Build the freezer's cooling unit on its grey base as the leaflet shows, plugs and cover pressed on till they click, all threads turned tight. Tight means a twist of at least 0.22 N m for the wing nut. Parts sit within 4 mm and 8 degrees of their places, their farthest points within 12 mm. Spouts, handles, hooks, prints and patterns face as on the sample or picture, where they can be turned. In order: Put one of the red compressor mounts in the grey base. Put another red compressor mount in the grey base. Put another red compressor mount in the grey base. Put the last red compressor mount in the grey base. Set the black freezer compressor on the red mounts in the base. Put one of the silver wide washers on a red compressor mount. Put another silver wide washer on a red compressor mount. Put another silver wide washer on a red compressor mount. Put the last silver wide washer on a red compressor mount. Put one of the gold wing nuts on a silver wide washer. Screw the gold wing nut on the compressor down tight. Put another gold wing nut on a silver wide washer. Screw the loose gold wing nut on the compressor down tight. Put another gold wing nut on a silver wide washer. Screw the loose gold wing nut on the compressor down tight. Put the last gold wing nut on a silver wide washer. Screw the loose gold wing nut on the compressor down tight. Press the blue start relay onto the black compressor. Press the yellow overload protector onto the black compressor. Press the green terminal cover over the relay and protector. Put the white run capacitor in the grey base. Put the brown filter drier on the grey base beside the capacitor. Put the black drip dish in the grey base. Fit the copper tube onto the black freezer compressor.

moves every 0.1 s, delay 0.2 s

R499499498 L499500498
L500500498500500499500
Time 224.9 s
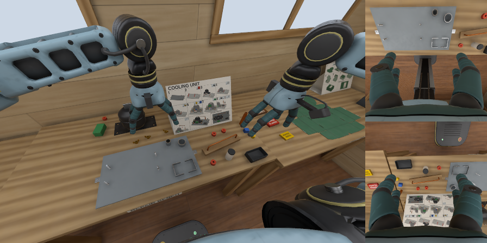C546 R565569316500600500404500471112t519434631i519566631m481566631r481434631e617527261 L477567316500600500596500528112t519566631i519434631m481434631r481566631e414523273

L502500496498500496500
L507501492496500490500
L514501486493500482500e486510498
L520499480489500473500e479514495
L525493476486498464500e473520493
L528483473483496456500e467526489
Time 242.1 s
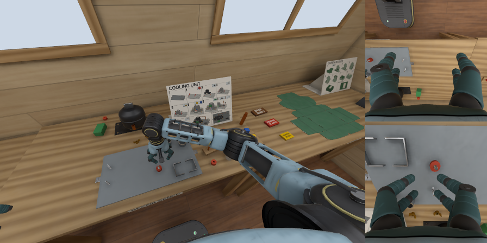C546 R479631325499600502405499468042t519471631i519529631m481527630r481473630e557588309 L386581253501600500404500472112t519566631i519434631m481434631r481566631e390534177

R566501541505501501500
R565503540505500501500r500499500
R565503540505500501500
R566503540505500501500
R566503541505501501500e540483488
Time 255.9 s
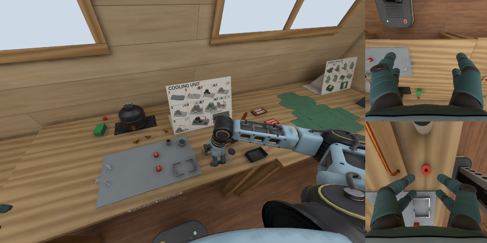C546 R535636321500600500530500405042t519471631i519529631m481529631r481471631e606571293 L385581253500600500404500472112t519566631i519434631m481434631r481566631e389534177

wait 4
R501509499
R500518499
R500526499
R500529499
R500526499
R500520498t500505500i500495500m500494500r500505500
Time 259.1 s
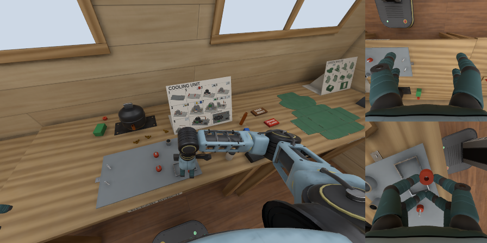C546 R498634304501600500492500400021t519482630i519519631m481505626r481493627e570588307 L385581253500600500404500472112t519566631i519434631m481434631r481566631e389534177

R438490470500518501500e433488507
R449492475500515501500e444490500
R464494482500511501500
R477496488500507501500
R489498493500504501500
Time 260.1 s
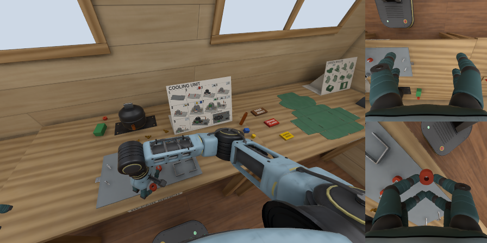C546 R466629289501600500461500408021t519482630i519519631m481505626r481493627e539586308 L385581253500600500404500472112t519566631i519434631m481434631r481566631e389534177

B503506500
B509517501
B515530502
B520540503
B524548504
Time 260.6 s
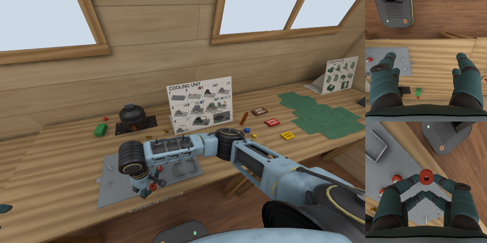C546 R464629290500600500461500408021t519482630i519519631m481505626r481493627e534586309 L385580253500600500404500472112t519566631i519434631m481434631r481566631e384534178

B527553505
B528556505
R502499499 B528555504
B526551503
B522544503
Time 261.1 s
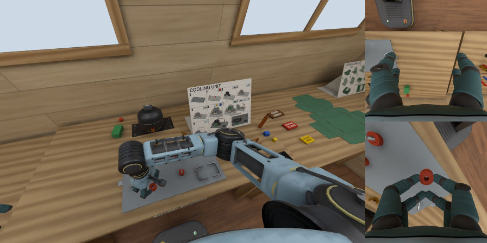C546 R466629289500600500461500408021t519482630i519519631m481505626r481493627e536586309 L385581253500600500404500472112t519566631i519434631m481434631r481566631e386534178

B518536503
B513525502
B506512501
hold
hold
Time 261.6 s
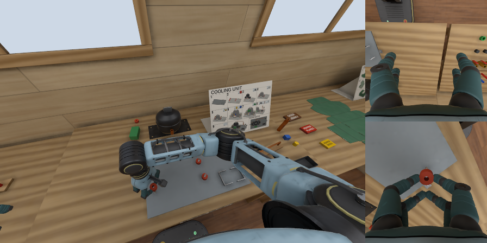C546 R467629289501600500461500408021t519482630i519519631m481505626r481493627e541586308 L387581253501600500404501472112t519566631i519434631m481434631r481566631e391534177

hold
hold
hold
hold
hold
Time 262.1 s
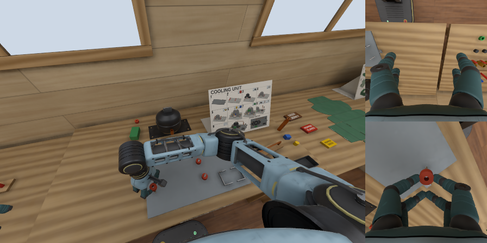C546 R465629289500600500461500408021t519482630i519519631m481505626r481493627e538586308 L385581253500600500404500472112t519566631i519434631m481434631r481566631e389534177

hold
R503508500
R503516500
R503520500
R502518500
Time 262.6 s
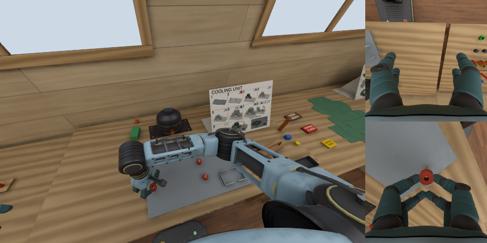C546 R466629289500600500461500408021t519482630i519519631m481505626r481493627e539586308 L385581253500600500404500472112t519566631i519434631m481434631r481566631e389534177

R502512500
hold
hold
hold
hold
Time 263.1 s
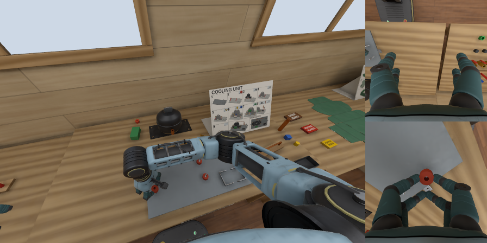C546 R466636290500600500461500408021t519482630i519519631m481505626r481493627e540588307 L385581253500600500404500472112t519566631i519434631m481434631r481566631e389534177

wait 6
R500500499
hold
R501501499
R501501499
R501502500
R501502500
R500502500
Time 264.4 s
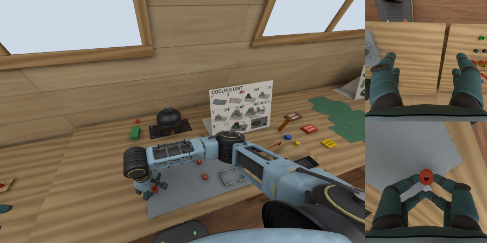C546 R466637290500600500461500408021t519482630i519519631m481505626r481493627e540588307 L385581253500600500404500472112t519566631i519434631m481434631r481566631e389534177

hold
R500502500
hold
R501502499
R501503499
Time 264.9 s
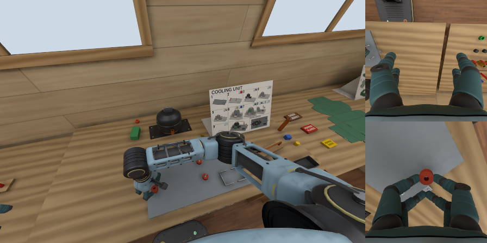C546 R466638290500600500461500408021t519482630i519519631m481505626r481493627e540589307 L385581253500600500404500472112t519566631i519434631m481434631r481566631e389534177

R501504499
R501503499
R502503499
R502504499
R502506500
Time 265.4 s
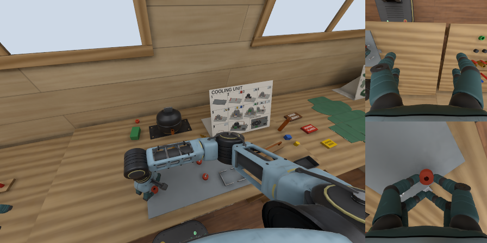C546 R466639290500600500461500408021t519482630i519519631m481505626r481493627e540589307 L385581253500600500404500472112t519566631i519434631m481434631r481566631e389534177

R501507500
R501507500
R501507499t500511496i500479492
R501507499
R501507499
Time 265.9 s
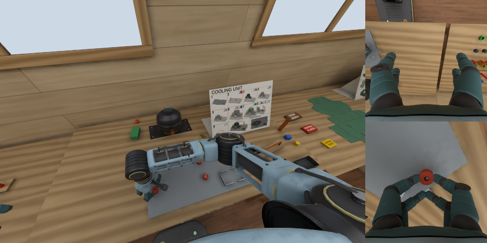C546 R466642290500600500461500408021t519483630i519519631m481505626r481493627e540590306 L385581253500600500404500472112t519566631i519434631m481434631r481566631e389534177

R501506499
R501506499
R501506499
R501507500
R501506500
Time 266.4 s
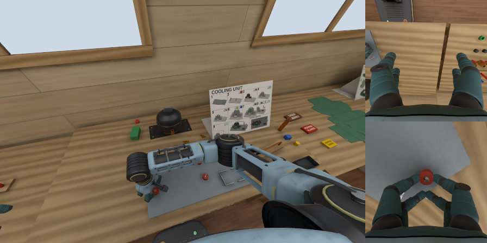C546 R466645290500600500461500408021t519482630i519519631m481505626r481493627e541591305 L385581253500600500404500472112t519566631i519434631m481434631r481566631e389534177

R502505500
hold
hold
R501500499
hold
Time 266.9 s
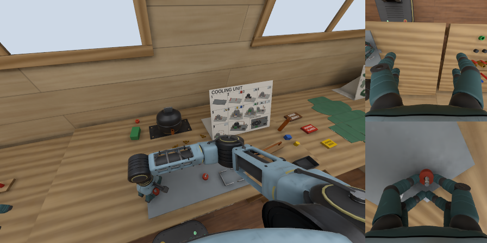C546 R466647290500600500461500408021t519482630i519519631m481505626r481493627e541591305 L385581253500600500404500472112t519566631i519434631m481434631r481566631e389534177

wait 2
Rt500509497i500485494m500496498r500505498 L501491499500495500500t500494500i500506500m500506500r500494500
R501499500t500503499i500495498m500499499r500502499 L501482499501489500500t500488500i500512500m500512500r500488500
R501498500t500499500i500501500m500501500r500499500 L501479499502478501500t500488500i500512500m500512500r500488500
R501497500t500497500i500503500m500503500r500497500 L502481499503469502500t500489500i500511500m500511500r500489500
R501490499t500495500i500505500m500505500r500495500 L502488499502469502500t500489500i500511500m500511500r500489500
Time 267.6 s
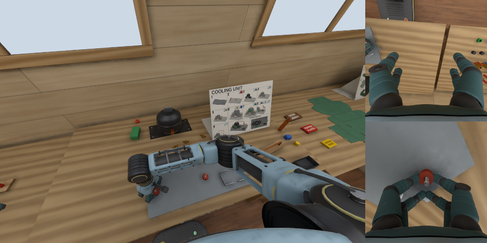C546 R466647290500600500461500408023t519481630i519520631m481506627r481492627e541591305 L385576253500600501408500461096t519555631i519444631m481444631r481556631e389533177

R502480500t500492500i500507500m500514503r500488502 L502492499502476501500t500489500i500511500m500511500r500489500
R506462502499501500500t500495500i500505500m500515503r500487503 L502497500501487500500t500489500i500511500m500511500r500489500
R513448506499503500500i500502500m500513503r500488503 Lt500489500i500511500m500511500r500489500
R528444515500508500500m500509502r500492502e523474520 L501499499t500489500i500511500m500511500r500489500
R544448524500512500500t500500501r500495502e540464525 Lt500490500i500511500m500511500r500489500
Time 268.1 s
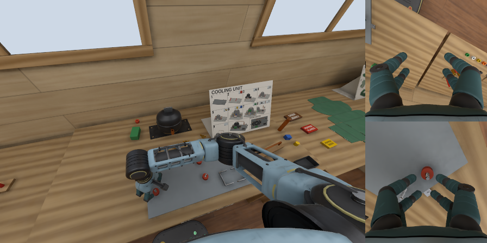C546 R466639290500600500460500408037t519474630i519527631m481519629r481481629e541590306 L385573253498600503424500435068t519541631i519457631m481457631r481543631e391532176

R557455531500515500500m500503501r500497501e555460523 L502499499500500501500t500495500i500505500m500505500r500495500
R564460533500516499500e563468514 Lt500497500i500505500m500505500r500495500
R567463533500517499500e567468506 Lt500496499i500506499m500506499r500494499
R568465531500517499500e568468498 L501499499t500488497i500518496m500518496r500482496
R569466528499517499500e570468490 Lt500496499i500507499m500507499r500493499
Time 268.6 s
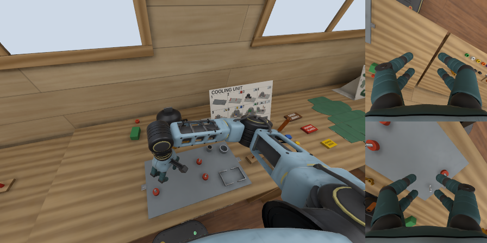C546 R489617303499600500442500418037t519474631i519527631m481525631r481474631e564575315 L385573253498600503425500434044t519529631i519469631m481469631r481531631e391531176

R571466524499517499500e569471481 Lt500503500i500498500m500498500r500502500
R574467518499517499500 Lt500507501
R575467513500516499500 Li500494501m500494501r500506501
R576468508500516499500
R576469504500515499500
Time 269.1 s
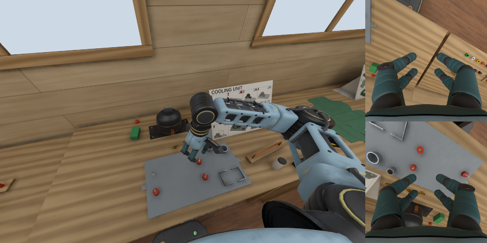C546 R515604312499600500426499433037t519474631i519527631m481525631r481474631e588564309 L385573253498600503425500434039t519528630i519473631m481473631r481527631e391531176

R577470500500515499500
R577471496500515499500
R578472493499515499500
R578474492499515499500
R577478491499514499500
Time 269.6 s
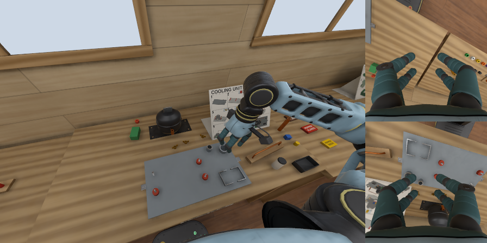C546 R547591314499600500413499451037t519474631i519527631m481525631r481474631e614553285 L385573253498600503425500434042t519529631i519471631m481471631r481529631e390531176

R574485491500514499500
R563498492500512499500
R550511494500509499500e500493453
R531517496500506499500
R516517498500503499500
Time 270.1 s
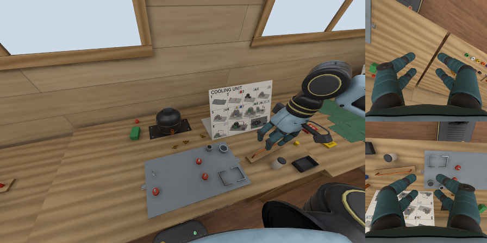C546 R579586311499600500405499470037t519474631i519527631m481525631r481474631e623543249 L385573253498600503425500434042t519529631i519471631m481471631r481529631e390532177

R506511499
hold
hold
hold
hold
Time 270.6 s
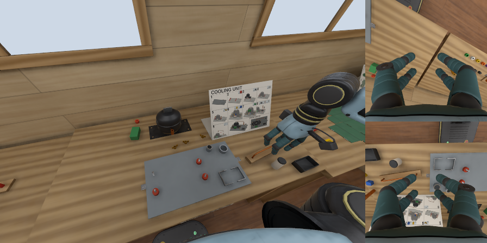C546 R583591310500600500404500472037t519474631i519527631m481525631r481474631e622543245 L385573253498600503425500434042t519529631i519471631m481471631r481529631e390531176

hold
B501502496
B506507485
B512516469
B519524453
B525530441
B529533432
